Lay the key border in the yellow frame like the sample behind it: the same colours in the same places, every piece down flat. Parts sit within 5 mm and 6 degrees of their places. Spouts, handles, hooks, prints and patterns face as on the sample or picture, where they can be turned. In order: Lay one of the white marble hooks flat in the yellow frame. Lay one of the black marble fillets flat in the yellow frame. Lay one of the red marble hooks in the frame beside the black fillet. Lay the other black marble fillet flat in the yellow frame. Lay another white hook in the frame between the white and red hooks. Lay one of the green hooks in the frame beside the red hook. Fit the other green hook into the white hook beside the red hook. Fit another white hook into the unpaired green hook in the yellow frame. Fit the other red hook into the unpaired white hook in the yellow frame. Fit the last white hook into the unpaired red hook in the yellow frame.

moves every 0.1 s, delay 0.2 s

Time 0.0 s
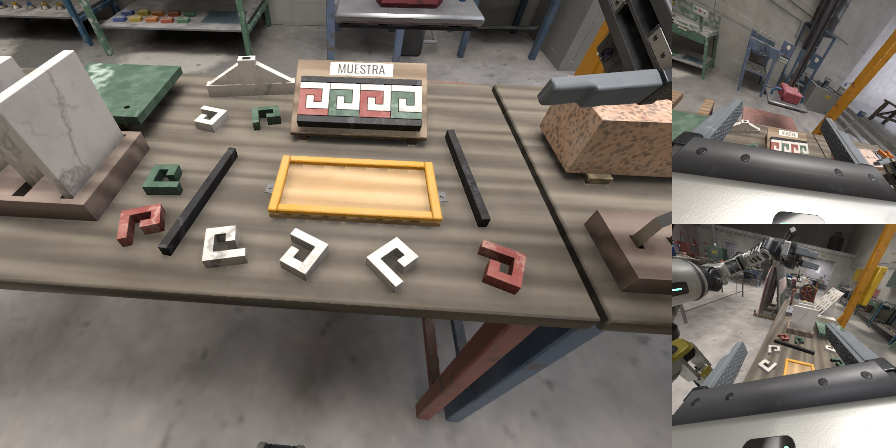C549 R537524324400507496494460591110e598571275 L441494346535507593592478467110e372511247

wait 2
L499497501501500499500
L497494502503500498500
L495490502506501497500e499505498
L494487503508502496500e498505496
L493484502510503496500e498508497
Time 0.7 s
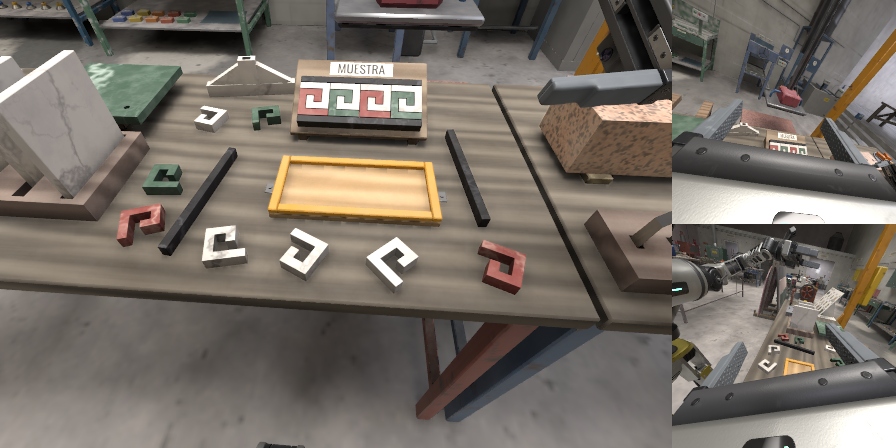C549 R537524324400507496494460591110e598571275 L440493347535503594591478466110e372512247

L493483502511503496500e498510499
L494482500512505496500e498511499
L496484499513507497500e498513500
L499486497513509498500e498514501
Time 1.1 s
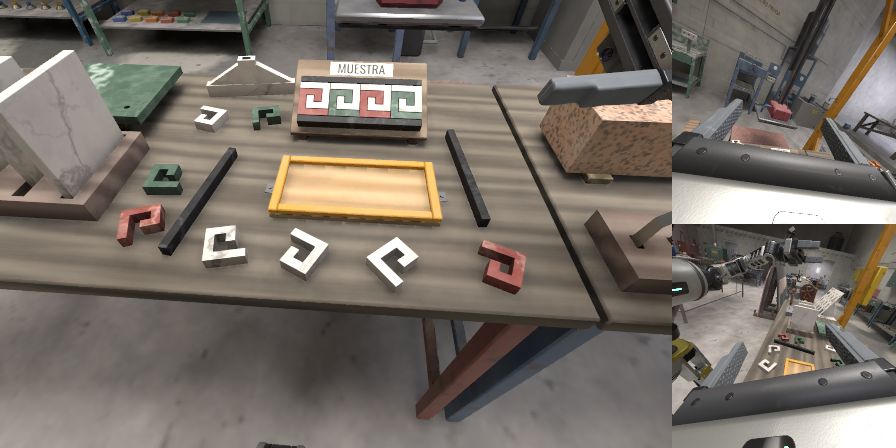C549 R538524324400507496494460591110e598571275 L437486348539487591588478459110e371515246

L502491496512510499500e498514502
L506497494511512501500
L511505493509514504500
L516513492507516507500e499513508
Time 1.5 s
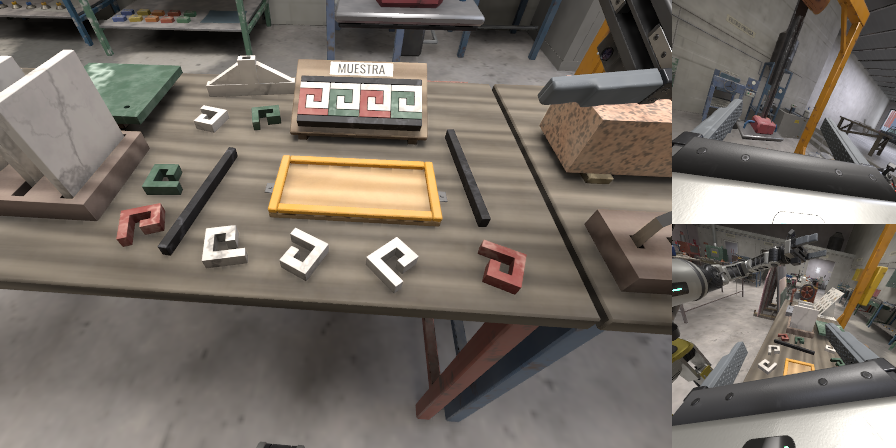C549 R537524324400507496494460591110e598571275 L437481346553469579580486441110e370522246

L520522492505517511500e501513510
L524531492502518514500e501514512
Re500498499 L525540493499518516500e502510513
Re500500500 L525548493496517519500e503507514
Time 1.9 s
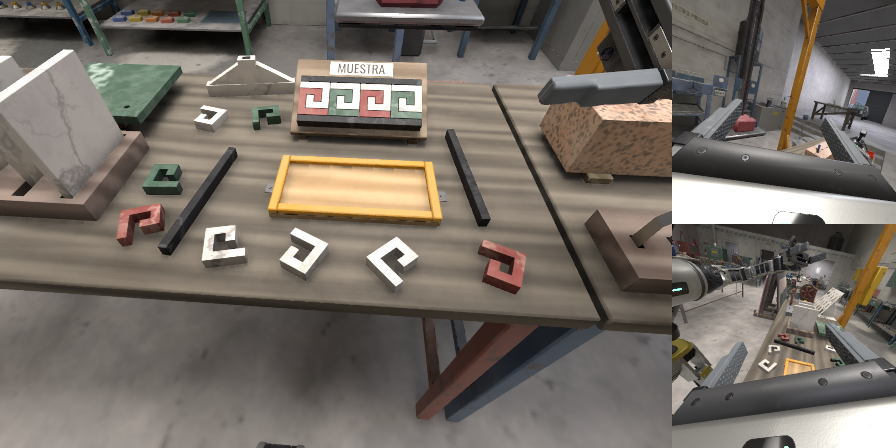C549 R537525324400507496494460591110e598571275 L446490342575473560563502422110e371529250

L523555493493516522500e503506515
Re500499501 L518561494490515524500e504504516
L511563495489512525500e503502516
L505561496489509526500e503500515
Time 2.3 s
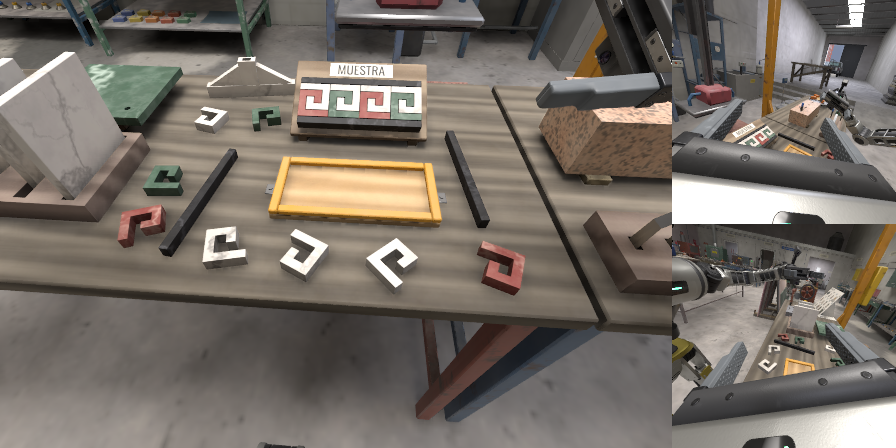C549 R537525324400507496494460591110e598571275 L455513340591504541541510409110e372532257

L498560497488507526500e504498515
Re500499500 L492555498488505526500e504496514
Re500500501 L487550499489503525500e504495512
L483543500490501523500e503496511
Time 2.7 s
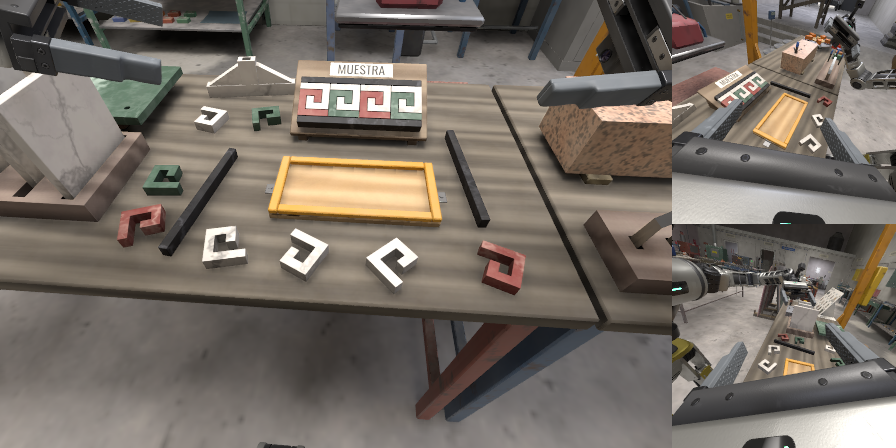C549 R537525324400507496494460591110e598571275 L456535338588539528528507404110e373531261

L482536500491499521500e503496509
Re500499500 L482528500493498518500e503495507
L484521500495498514500e503496505
L487515500496499510500e503498504
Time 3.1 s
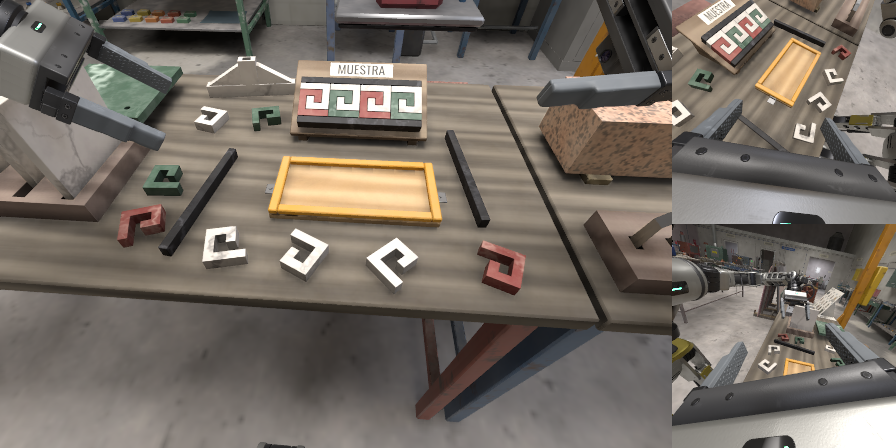C549 R538525324400507496494460591110e598571275 L449553338570569520526501403110e375530266

L492509500497499507500e501498502
L497504500e501498502
L499501500
hold
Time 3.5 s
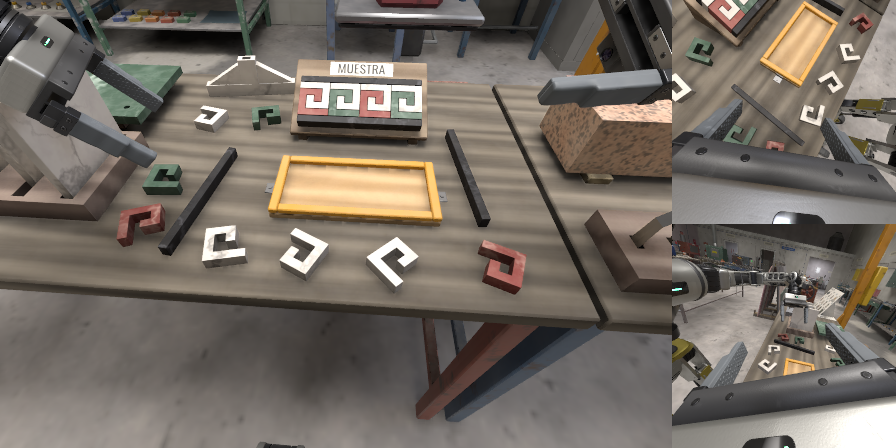C549 R537524324400507496494460591110e598571275 L444558338559579517528500404110e375527268

hold
L500500501500500500460
L500502509500496501460
L499505519500492502471
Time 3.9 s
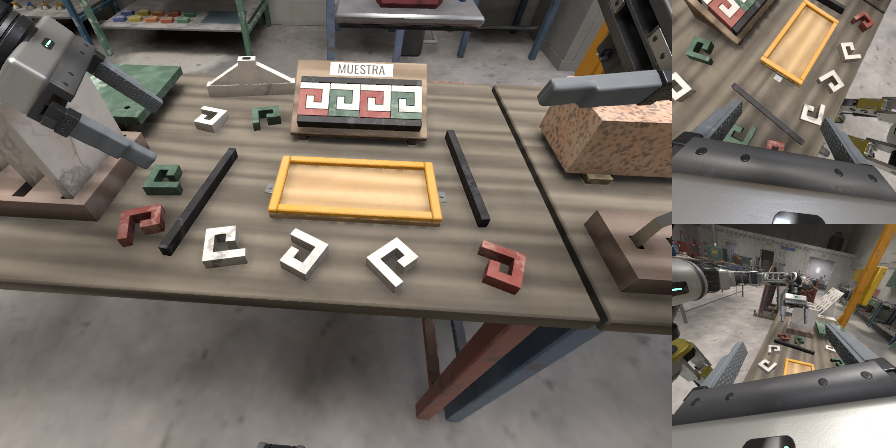C549 R538524324400507496494460591110e598571275 L444558338559579517528500404109e375527268

L497508530499487502500
L496510538499483503500
L495511542498481503500
L495511542498481503500
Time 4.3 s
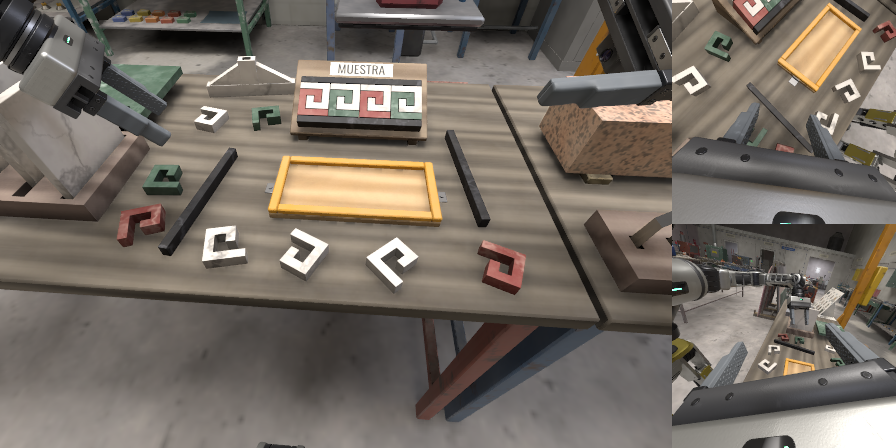C549 R537524324400507496494460591110e598571275 L443561350553581526544500410066e378528274

L495511542499481503500
L495511541499481503500e517496523
L495511541498481503500e520494525
L495511542498481502500
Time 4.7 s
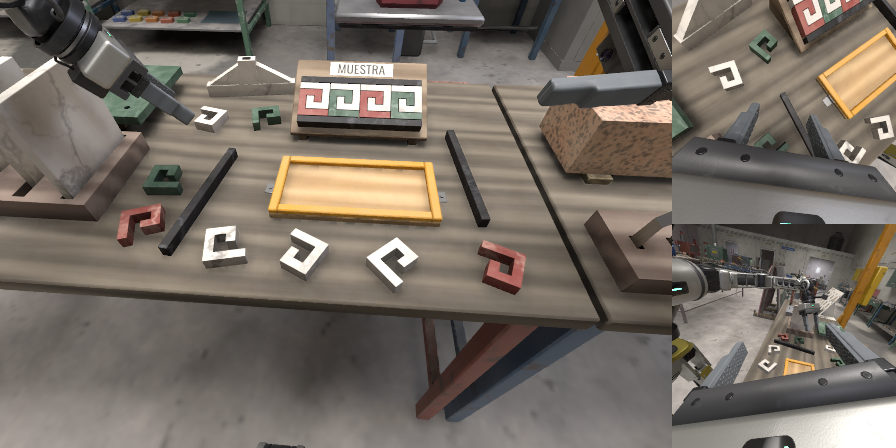C549 R537524324400507496494460591110e598571275 L441566366542583536565500424066e383528282

L495511541498481502500
L495511541498481502500
L495511540498481502500
L495513538497482502500
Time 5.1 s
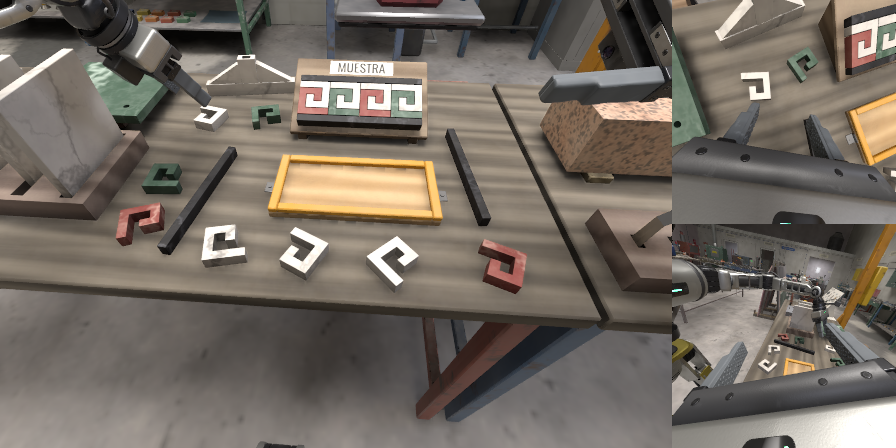C549 R537524324400507496494460591110e598571275 L438570384528586542583500445066e393526293

L496518529498487502500
L497523518499492501500
L498521509500495500500
L499515503
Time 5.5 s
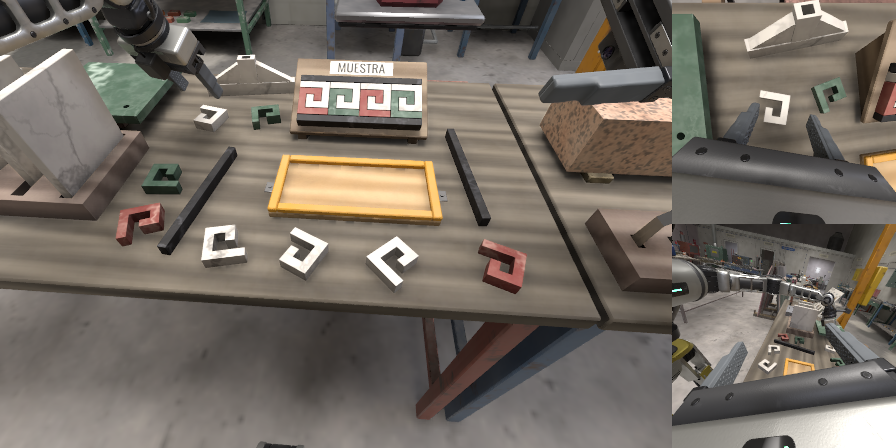C549 R537524324400507496494460591110e598571275 L436578398516588544594500465066e409528305

L500508500
hold
hold
hold
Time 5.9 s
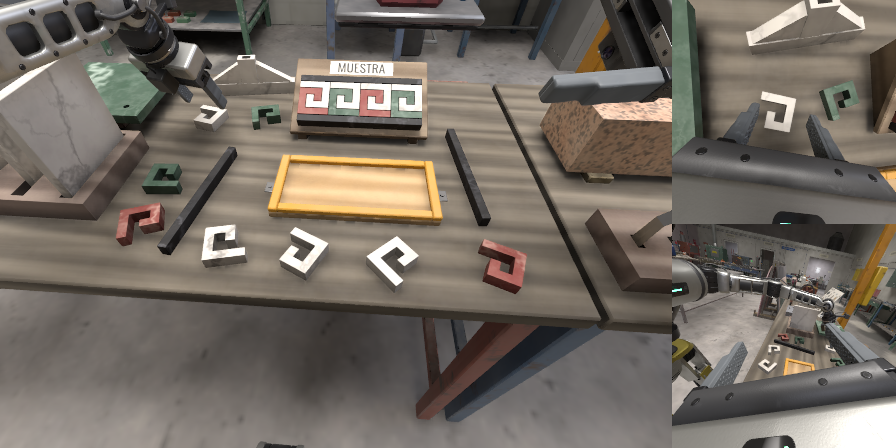C549 R538524324400507496494460591110e598571275 L436582399515588545594500467066e410530305

hold
L499507500
L498514499
L498517499
L498515500
L499511500
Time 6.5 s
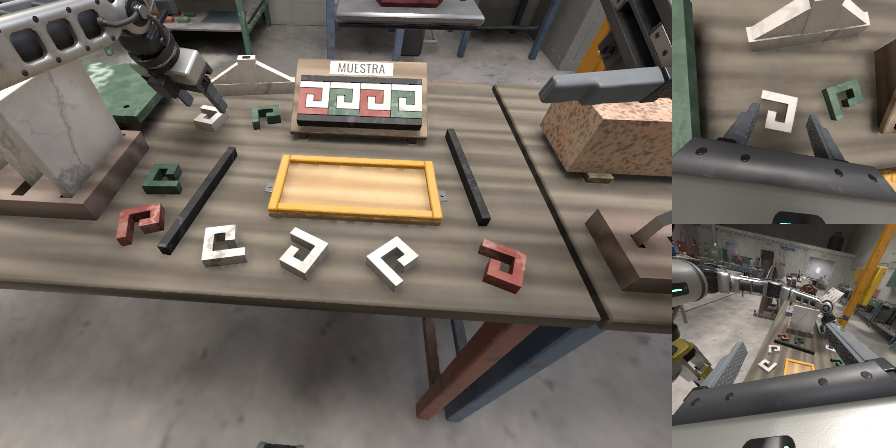C549 R537524324400507496494460591110e598571275 L436585399515588544594500467066e409531305

L500507500
hold
hold
L500500500500501500460
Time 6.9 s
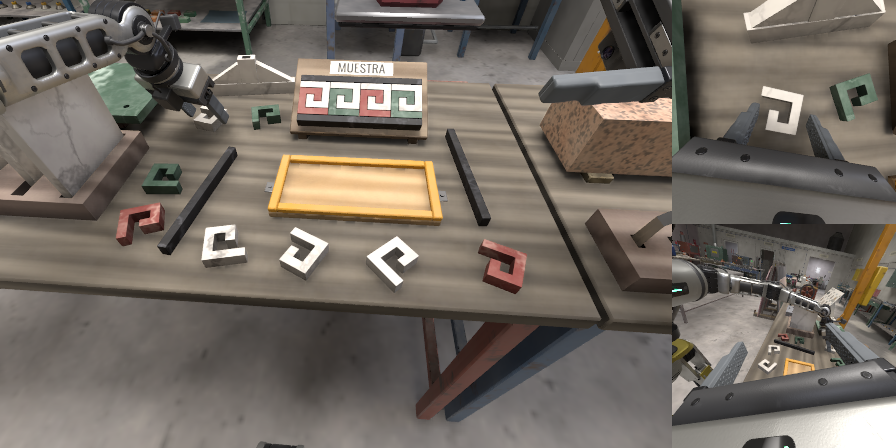C549 R537524324400507496494460591110e598571275 L435590399516588545594500467066e409534305

L500500500500501500460
L500500500500500500460
L500500500500499500490
L500498500500500500490
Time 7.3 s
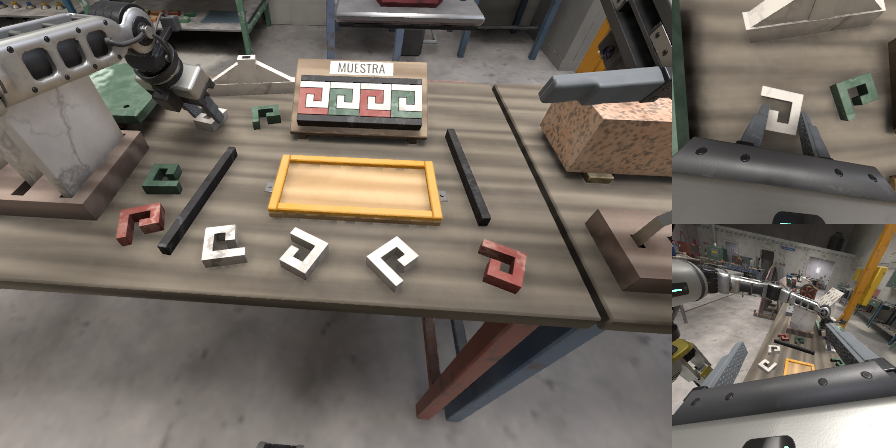C549 R537524324400507496494460591110e598571275 L435590399516588544594500466041e410534305

L500489500500500500490
L501477499
L506464495500499500500
L512459489
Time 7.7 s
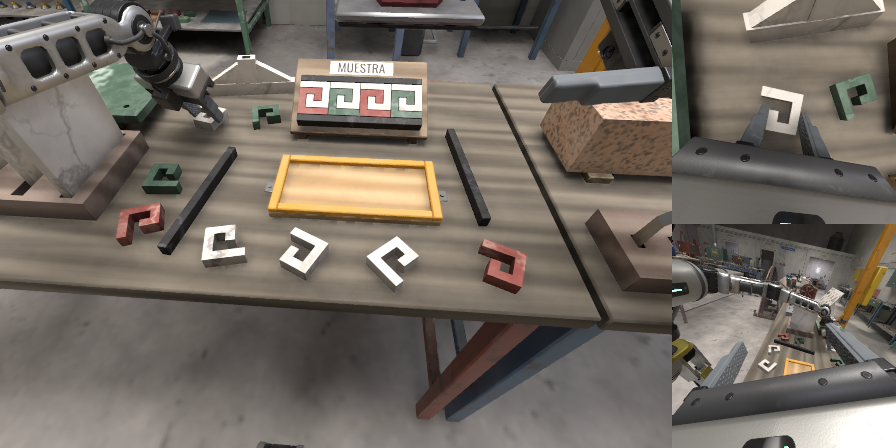C549 R537524324400507496494460591110e598571275 L435589399516588544594500467041e409533305

L523471479500497500500
L533488469500495500500
L538498465500494500500
L539500464499494500500
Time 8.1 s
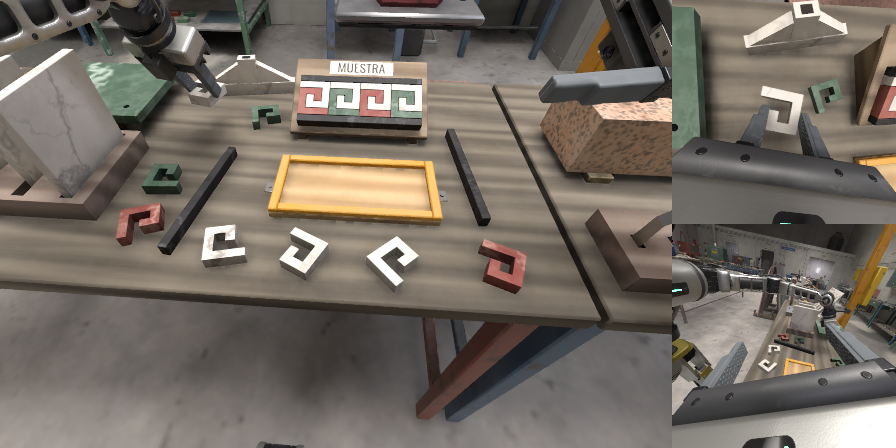C549 R537524324400507496494460591110e598571275 L441574394514588545595500469041e405526303

L540501464499494500500e501491500
L540500464500495500500e504491502
L539500464500495499500e507493504
L539500464499494499500
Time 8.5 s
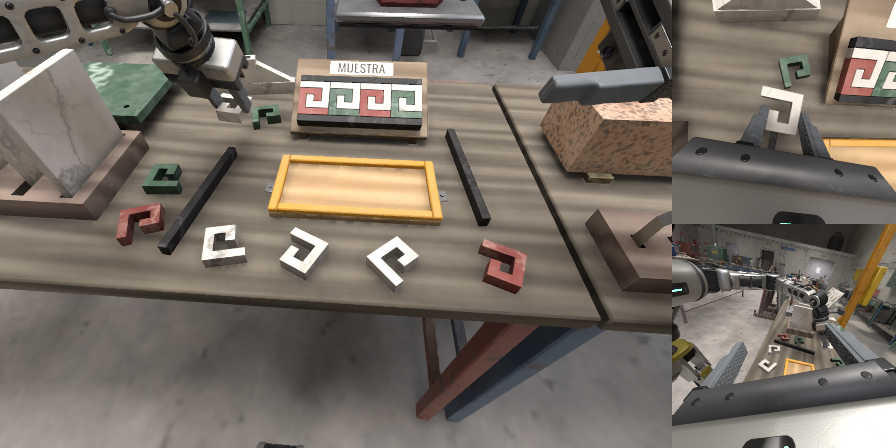C549 R537524324400507496494460591110e598571275 L457574379510588546598501478041e403523301

L539500465499494500500
L539501465500494500500
L536504467500495500500
L532509470500495500500
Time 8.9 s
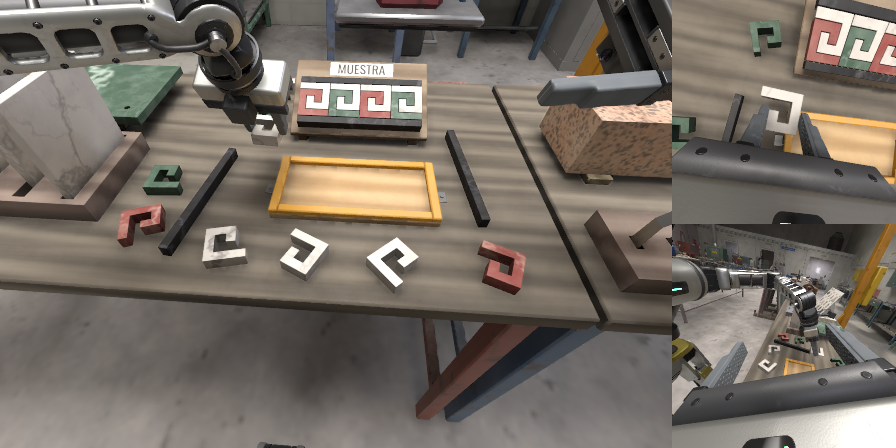C549 R537525324400507496494460591110e598571275 L476574361506588547599501487041e410520305

L520517481
L508522493
L500520499499500499500
L500513500e499504500
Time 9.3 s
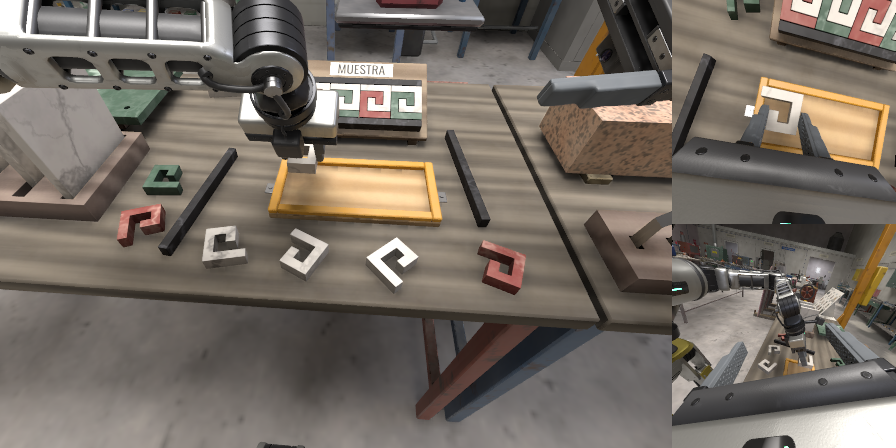C549 R537525324400507496494460591110e598571275 L487578351503588547600501492041e416521308

L500505500e500500500
Le500500500
hold
hold
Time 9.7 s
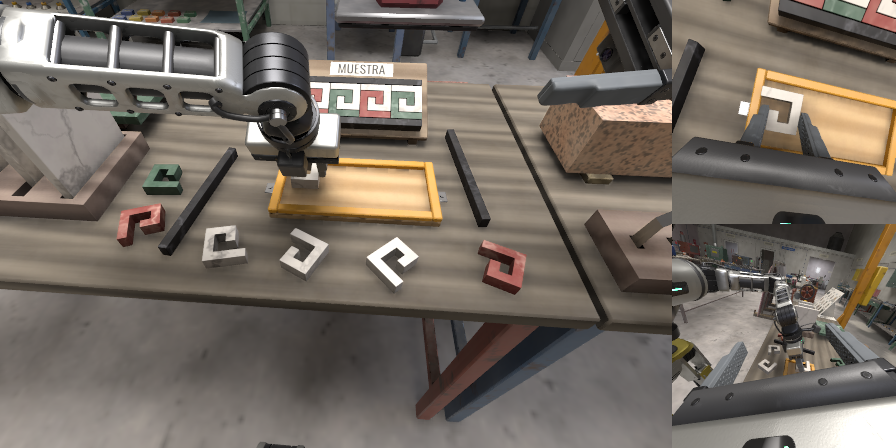C549 R537524324400507496494460591110e598571275 L488584351504588546600500493041e416524308

hold
L500501500
L500502501
L500504500
L500505500
L500506500
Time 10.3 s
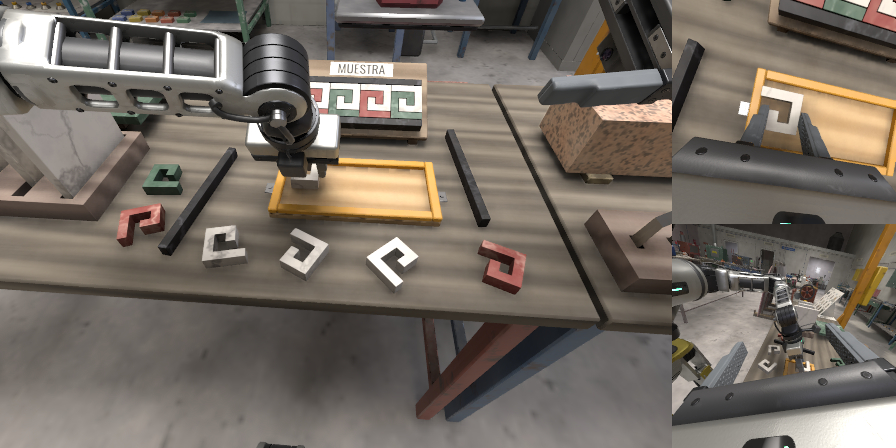C549 R537524324400507496494460591110e598571275 L487585351504588546600500493041e417524308

L500507500
hold
L500501500
hold
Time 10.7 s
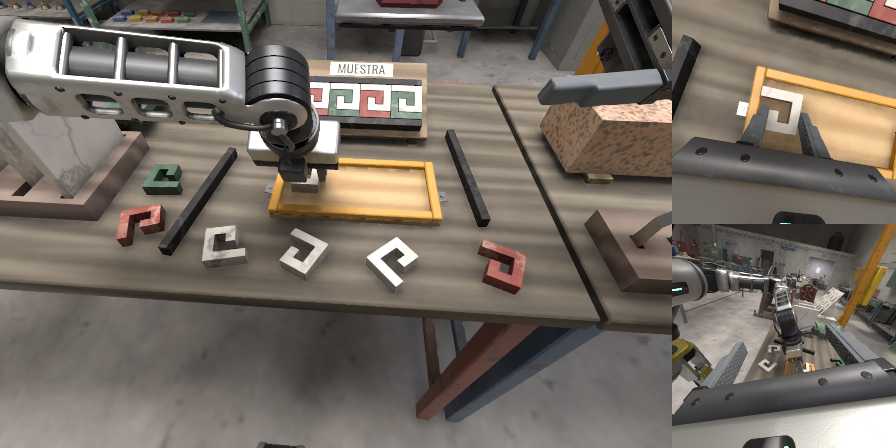C549 R537524324400507496494460591110e598571275 L487588351504588546600500492042e417526308

hold
L500501500500500500510
L500501500500500500507
hold
hold
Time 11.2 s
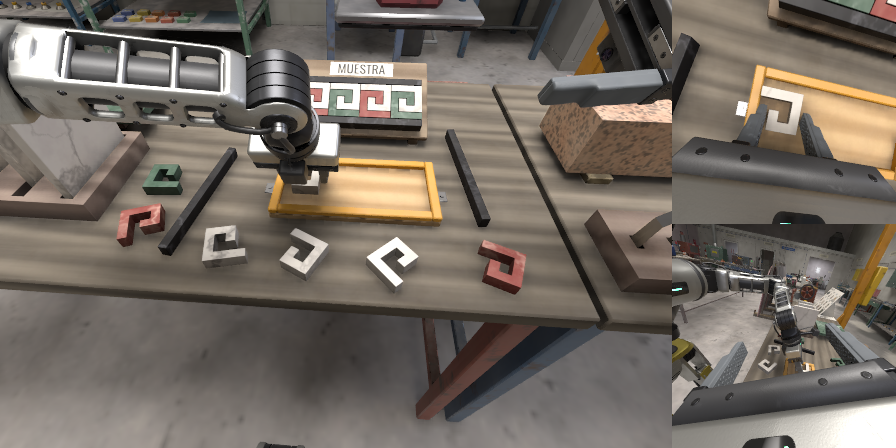C549 R537524324400507496494460591110e598571275 L487588351504588547600500492049e417526308

L500494500
L500484500
L494474500501501500489
L482468500502502500500e482481490
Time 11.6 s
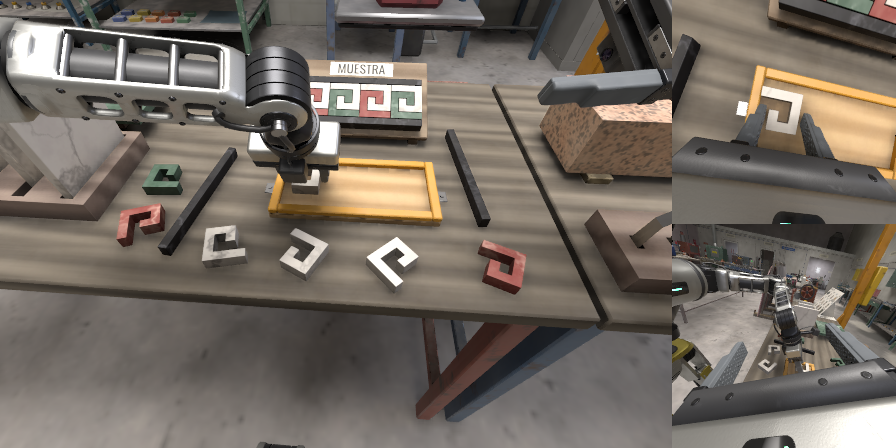C549 R537524324400507496494460591110e598571275 L487585351504588547600500493048e416524308

L469469501503503500500
L459479501503504500500
L453487501504505499500
L451489501504505499500
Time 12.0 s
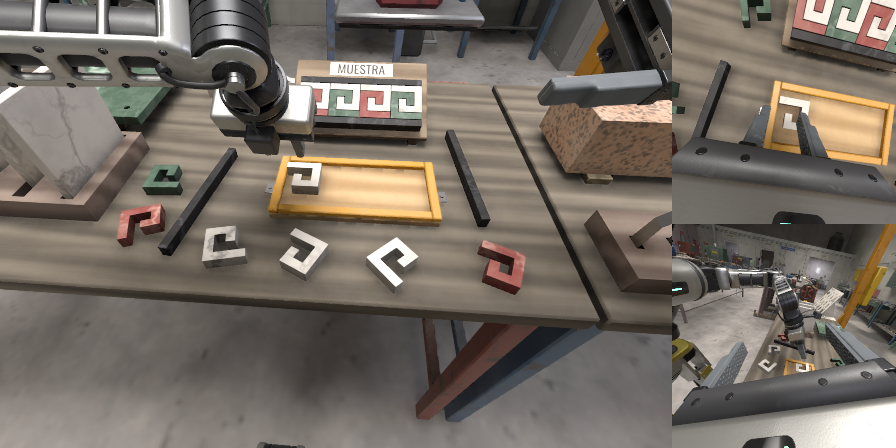C549 R538524324400507496494460591110e598571275 L475573351506587550599500488037e404519301

L452489501504505500500
L453491501504505500500
L461499500504504499500
L474510500
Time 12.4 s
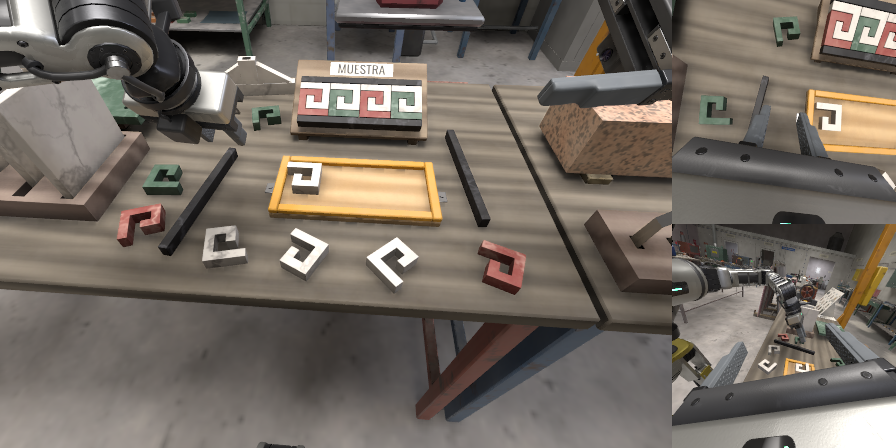C549 R538524324400507496494460591110e598571275 L457569352510583554598500481037e390520290

L487517501501501500500
L496515501
L499510500
Le501497501
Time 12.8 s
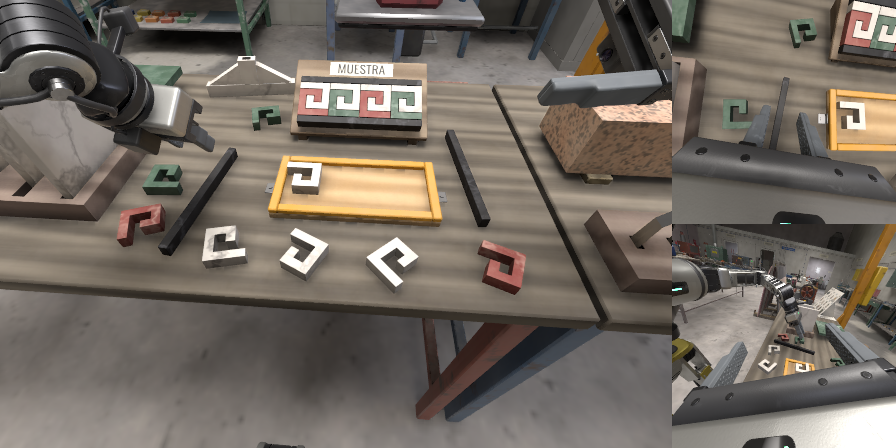C549 R537524324400507496494460591110e598571275 L447574352513582556598500478037e382525279

hold
hold
hold
hold
